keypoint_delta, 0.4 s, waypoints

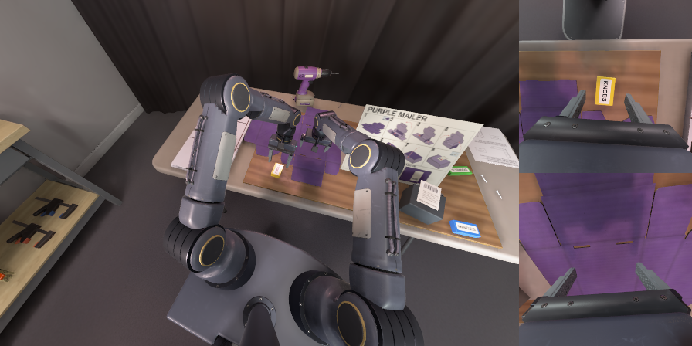R 268 707 591, 7 97 23, -96 0 28, 110. L 87 673 474, -9 97 -24, -93 0 37, 72. Base. Camera 761, 0 85 53, 100 0 0

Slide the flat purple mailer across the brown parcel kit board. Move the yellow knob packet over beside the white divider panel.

R500504499 L501508499 B500500500
